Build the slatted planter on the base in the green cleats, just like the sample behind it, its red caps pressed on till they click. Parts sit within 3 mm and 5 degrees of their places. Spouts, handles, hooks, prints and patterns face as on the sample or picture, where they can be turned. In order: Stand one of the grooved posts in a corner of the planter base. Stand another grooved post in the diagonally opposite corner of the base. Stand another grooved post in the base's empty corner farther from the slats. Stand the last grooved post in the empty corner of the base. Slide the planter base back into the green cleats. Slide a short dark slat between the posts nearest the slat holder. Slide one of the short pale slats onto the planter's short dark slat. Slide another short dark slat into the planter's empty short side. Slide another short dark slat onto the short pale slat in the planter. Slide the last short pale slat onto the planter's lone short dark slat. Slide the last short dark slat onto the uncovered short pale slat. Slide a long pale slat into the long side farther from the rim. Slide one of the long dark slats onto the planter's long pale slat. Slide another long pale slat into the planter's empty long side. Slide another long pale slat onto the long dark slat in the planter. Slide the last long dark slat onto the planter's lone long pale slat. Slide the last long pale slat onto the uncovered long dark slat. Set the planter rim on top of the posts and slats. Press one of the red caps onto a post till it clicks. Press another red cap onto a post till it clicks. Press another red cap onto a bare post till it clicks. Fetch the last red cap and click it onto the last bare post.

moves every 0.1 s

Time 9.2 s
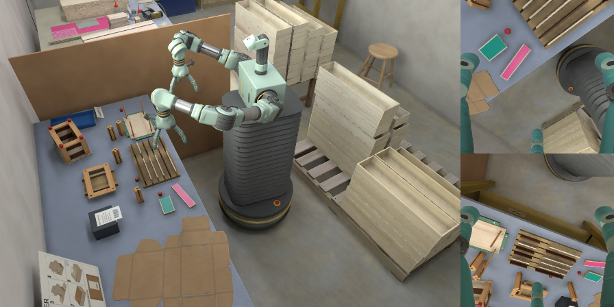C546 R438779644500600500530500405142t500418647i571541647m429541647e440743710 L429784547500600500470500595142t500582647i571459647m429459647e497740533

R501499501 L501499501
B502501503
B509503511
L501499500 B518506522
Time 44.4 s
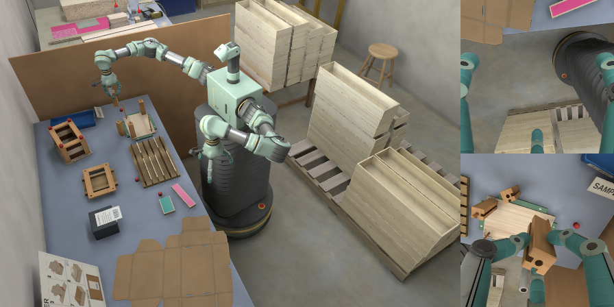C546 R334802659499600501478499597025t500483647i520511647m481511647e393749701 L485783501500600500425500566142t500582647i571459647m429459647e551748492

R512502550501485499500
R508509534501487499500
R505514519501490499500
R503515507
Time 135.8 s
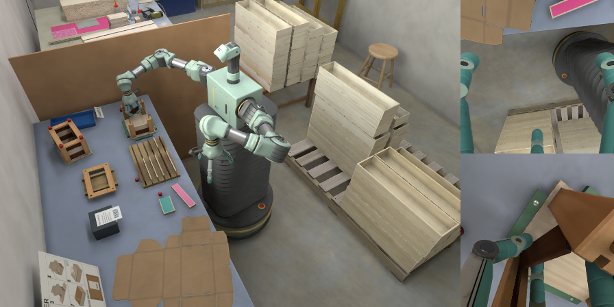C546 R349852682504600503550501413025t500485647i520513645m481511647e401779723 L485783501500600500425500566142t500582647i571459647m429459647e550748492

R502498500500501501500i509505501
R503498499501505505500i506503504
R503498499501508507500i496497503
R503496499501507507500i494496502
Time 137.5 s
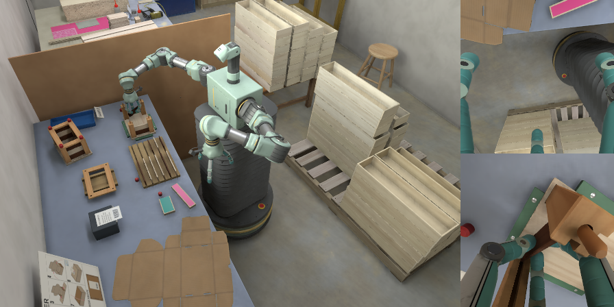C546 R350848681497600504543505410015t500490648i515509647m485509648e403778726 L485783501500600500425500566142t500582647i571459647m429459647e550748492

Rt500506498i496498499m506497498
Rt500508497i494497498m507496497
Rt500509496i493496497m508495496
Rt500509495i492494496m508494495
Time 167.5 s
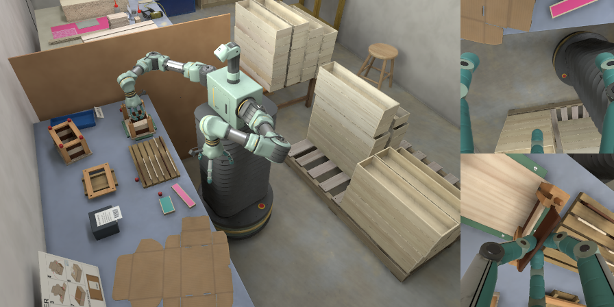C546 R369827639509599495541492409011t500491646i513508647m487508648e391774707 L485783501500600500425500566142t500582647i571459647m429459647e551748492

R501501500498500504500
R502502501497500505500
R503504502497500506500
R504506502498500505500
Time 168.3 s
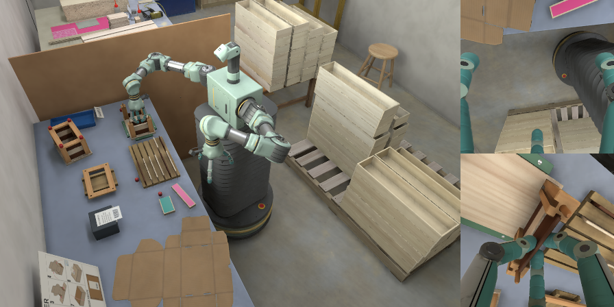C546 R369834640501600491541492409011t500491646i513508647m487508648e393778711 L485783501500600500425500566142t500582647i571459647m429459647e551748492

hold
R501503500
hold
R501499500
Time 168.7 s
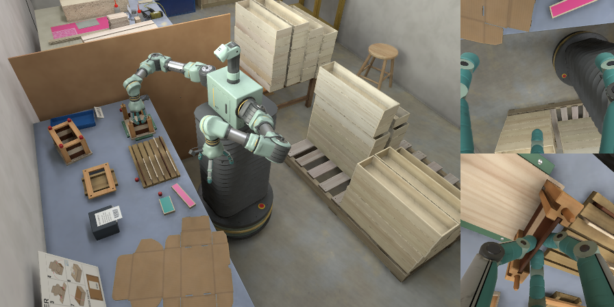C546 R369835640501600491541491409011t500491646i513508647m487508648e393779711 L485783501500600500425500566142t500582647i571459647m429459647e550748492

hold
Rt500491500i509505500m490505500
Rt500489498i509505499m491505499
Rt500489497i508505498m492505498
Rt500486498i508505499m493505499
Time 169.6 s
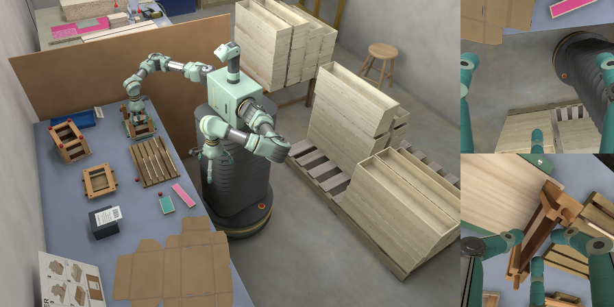C546 R369835640501600491541491409038t500473646i523514646m477513647e393779711 L485783501500600500425500566142t500582647i571459647m429459647e550748492

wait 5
R501499500
hold
hold
R501489500
R501480500500499500500
R502473499500494500500
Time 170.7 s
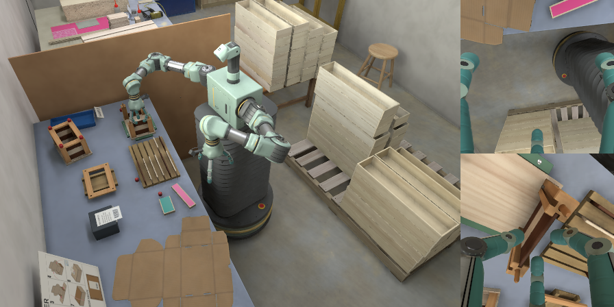C546 R369831639501600491542491410037t500473646i523514646m477513647e393778711 L485783501500600500425500566142t500582647i571459647m429459647e551748492

R503474499500487500500
R505480497500481501500
R507486494500479501500
R511495490500478501500
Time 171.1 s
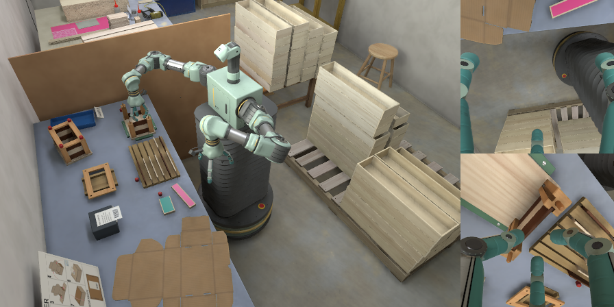C546 R371826638502600491558492419037t500473646i523514646m477513647e393775710 L485783501500600500425500566142t500582647i571459647m429459647e551748492

R513501487500477501500
R516507485500477502500
R517510484501477502500
R518511484501477502500
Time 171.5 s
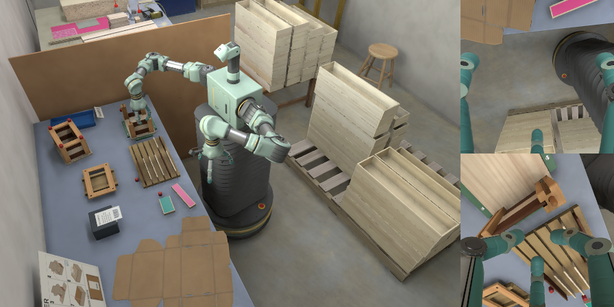C546 R375827633502600492577493437037t500473646i523514646m477513647e391775706 L485783501500600500425500566142t500582647i571459647m429459647e550748492

R518511483501477501500
R517511483500477501500
R517511483500477501500
R518511484500477501500
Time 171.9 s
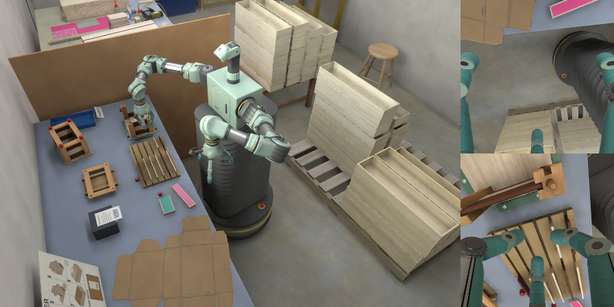C546 R381832626503600494593495464037t500473646i523514646m477513647e388776701 L485783501500600500425500566142t500582647i571459647m429459647e550748492

R518511484501477502500e493500480
R518511483501477502500
R517511483501478502500
R518511483501478501500
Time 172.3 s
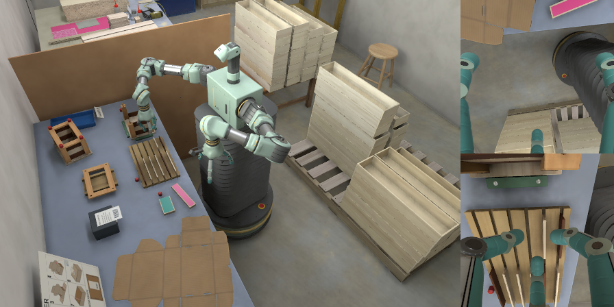C546 R387836620502600496599497490037t500473646i523514646m477513647e386776694 L485783501500600500425500566142t500582647i571459647m429459647e551748492

R517512484501478501500
R517512485501477501500
R515512487501477501500
R513513489501477502500
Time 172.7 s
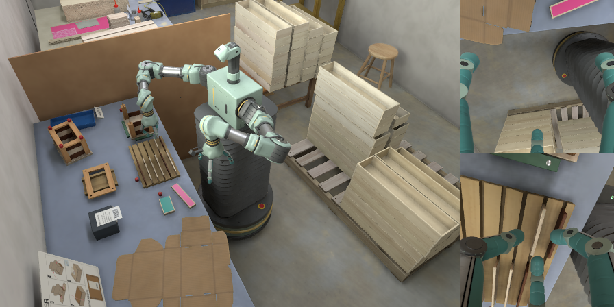C546 R392841615502600498598499517037t500473646i523514646m477513647e384777687 L485783501500600500425500566142t500582647i571459647m429459647e551748492

R510514492501478502500
R506514495501480502500
R503512497501484501500
R501510500500490500500
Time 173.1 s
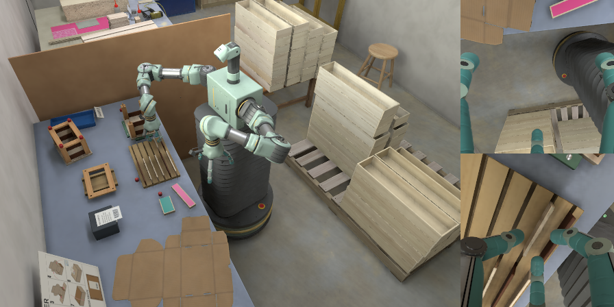C546 R394846613500600500592500539037t500473646i523514646m477513647e383779682 L485783501500600500425500566142t500582647i571459647m429459647e551748492

R501509501500495500500
R501506501
hold
hold
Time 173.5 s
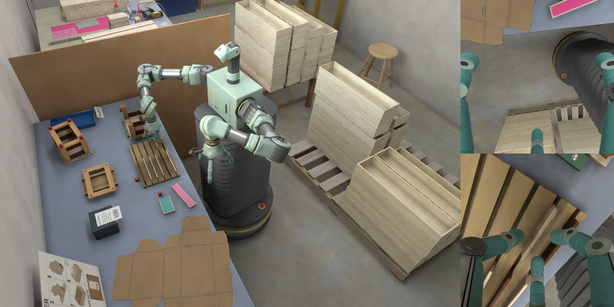C546 R394848613500600500591500542037t500473646i523514646m477513647e383780682 L485783501500600500425500566142t500582647i571459647m429459647e551748492

hold
R500505501
R500510501
R500514501
R501513501
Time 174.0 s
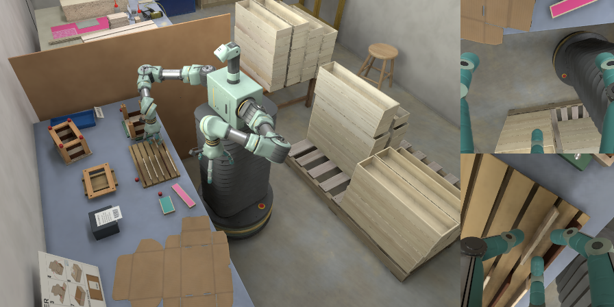C546 R394851613500600500591500542037t500473646i523514646m477513647e383782682 L485783501500600500425500566142t500582647i571459647m429459647e551748492

R501509501
hold
hold
hold
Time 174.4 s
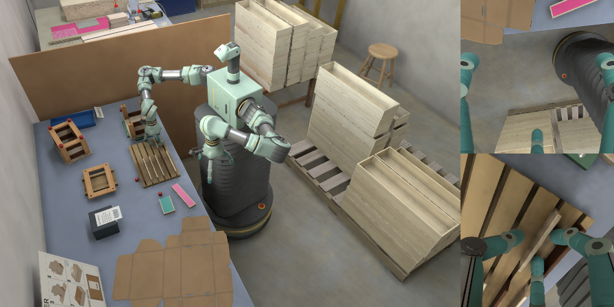C546 R394854613500600500591500542037t500473646i523514646m477513647e384783681 L485783501500600500425500566142t500582647i571459647m429459647e551748492

Rt500510500i491495500m508495499
Rt500512502i491494500m510494500
Rt500513501i492495500
Rt500511500
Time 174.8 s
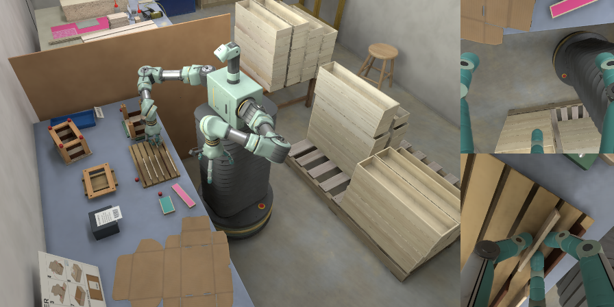C546 R394854613500600500591500542018t500484648i515509647m485509647e383783681 L485783501500600500425500566142t500582647i571459647m429459647e551748492

hold
Rt500505499
Rt500506498i499498500m501499499
Rt500508496i498497499
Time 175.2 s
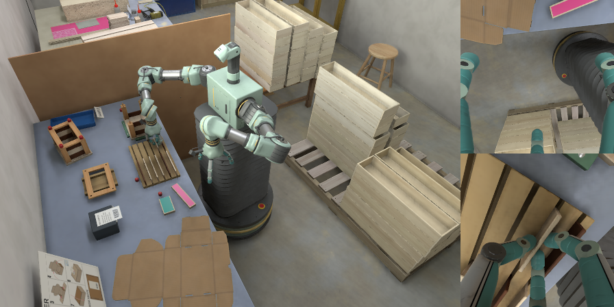C546 R394853613500600500591500542012t500491648i514509647m486509647e383783681 L485783501500600500425500566142t500582647i571459647m429459647e551748492

Rt500509495i497496499m501497498
Rt500510494i497495498m501496497
Ri497494498m502494497
Ri497492498m502492498
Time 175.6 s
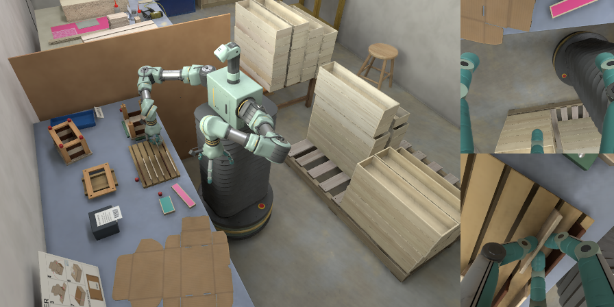C546 R394853613500600500591500542011t500492646i513509647m486509646e383783681 L485783501500600500425500566142t500582647i571459647m429459647e551748492

hold
R500497501
R500489501
R500477501500499500500
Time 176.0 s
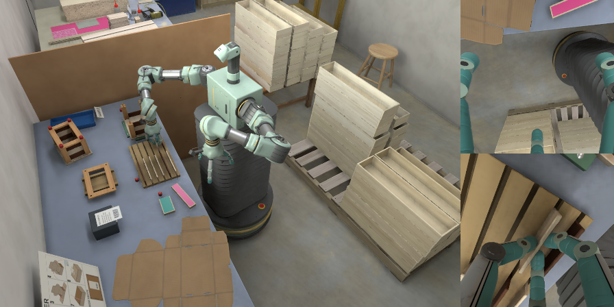C546 R394852613500600500591500542011t500491646i513508647m486508646e383783682 L485783501500600500425500566142t500582647i571459647m429459647e551748492

R500462501500494500500
R499452503500488500500
R496448509500482500500
R491451515501479500500
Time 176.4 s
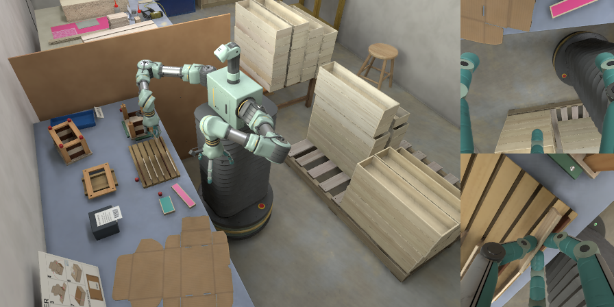C546 R393836614500600500584500554011t500491646i513508647m486508646e383774683 L485783501500600500425500566142t500582647i571459647m429459647e551748492

R486458523501477500500
R481466529501476500500
R476473538501476500500
R472478543501476500500
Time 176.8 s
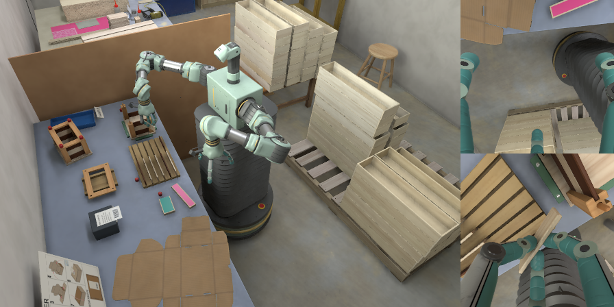C546 R388826623500600501568500573011t500491646i513508647m486508646e386765692 L485783501500600500425500566142t500582647i571459647m429459647e551748492

R470482547501476500500
R468484548501475500500
R468485549501475500500
R468484550502475500500
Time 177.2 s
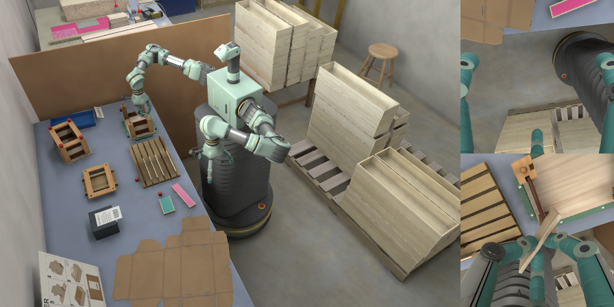C546 R376820641500600502541499591011t500491646i513508647m486508646e392762707 L485783501500600500425500566142t500582647i571459647m429459647e551748492

R468484550502476501500
R467484549502476501500
R468485549501475500500
R468485549501475500500
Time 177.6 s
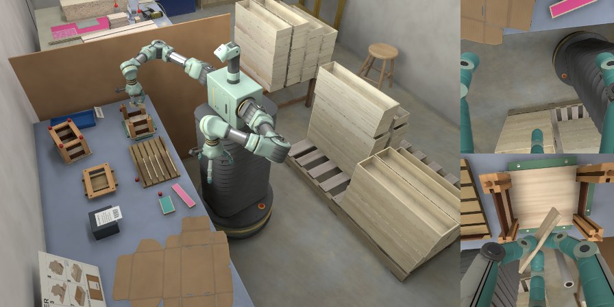C546 R365815658499600503514497599011t500491646i513508647m486508646e398762717 L485783501500600500425500566142t500582647i571459647m429459647e550748492

R468484549502475499500
R468485548502475500500e510495513
R471491544502475500500e508496510
R475499539501476500500
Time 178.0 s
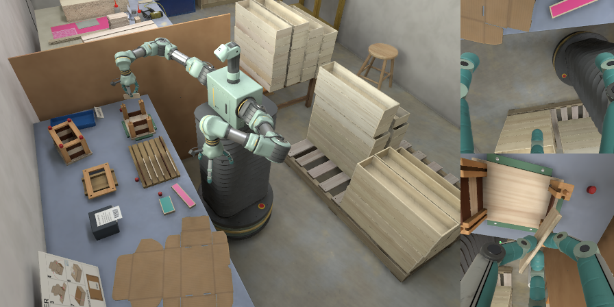C546 R356811673499600504488496599011t500491646i513508647m486508646e403761723 L485783501500600500425500566142t500582647i571459647m429459647e550748492

R482513529502476500500
R488525520502477500500
R494530511502483500500
R498528505501490500500
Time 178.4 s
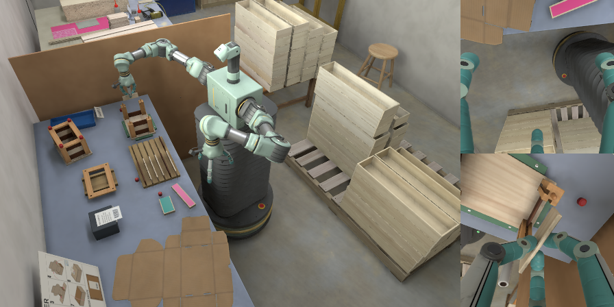C546 R350818681498600505463494593011t500491646i513508647m486508646e404764725 L485783501500600500425500566142t500582647i571459647m429459647e550748492

R501520501
R502514500
hold
R501502500
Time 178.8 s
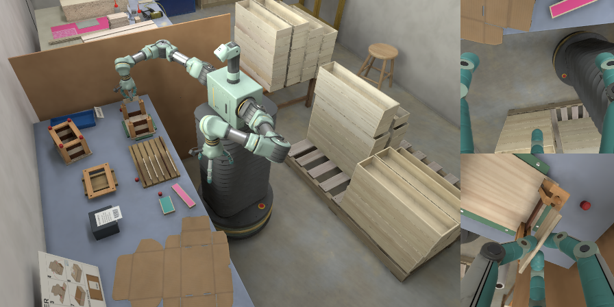C546 R350824682498600506460494591011t500491646i513508647m486508646e404766726 L485783501500600500425500566142t500582647i571459647m429459647e550748492

hold
hold
hold
R502500501496500505500
R503502502493499509500
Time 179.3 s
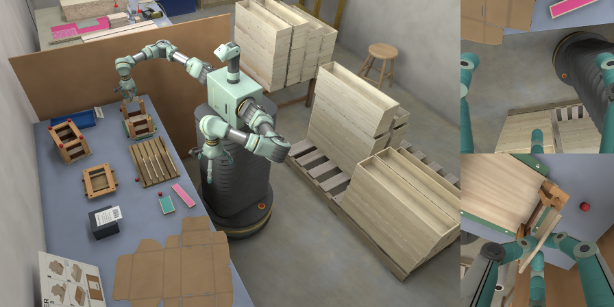C546 R350824682497600505460494591011t500491646i513508647m486508646e404766726 L485783501500600500425500566142t500582647i571459647m429459647e550748492

R503504502492499510500
R503504502495500507500
R503504501498500504500
R503503501
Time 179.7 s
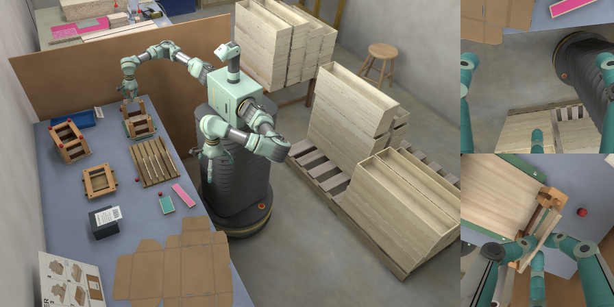C546 R350826682487599498460496591011t500491646i513508647m486508646e409770732 L485783501500600500425500566142t500582647i571459647m429459647e550748492

R503502500500500500500
R502501501501500498500
R501501500501500496500
R500502500502500495500
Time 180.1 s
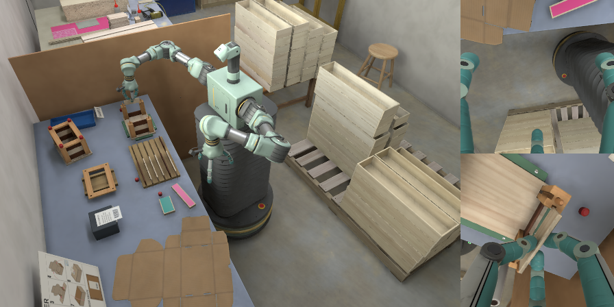C546 R351827682489599499460497591011t500491646i513508647m486508646e409770731 L485783501500600500425500566142t500582647i571459647m429459647e550748492

R499503499502500494500
R498506499503500495500
R499510499
R500516500500500498500
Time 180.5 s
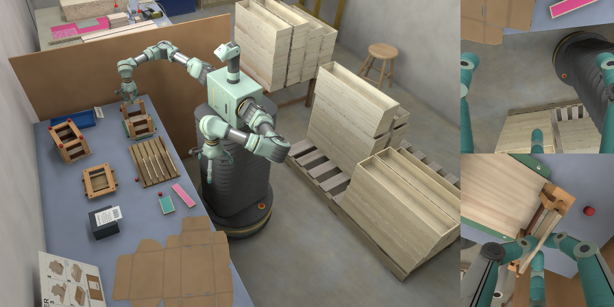C546 R350830682495600502459497591011t500491646i513508647m486508646e406769728 L485783501500600500425500566142t500582647i571459647m429459647e550748492

R501523501498500499500
R501528501497500499500
R501527501497500499500
R501522501497500499500
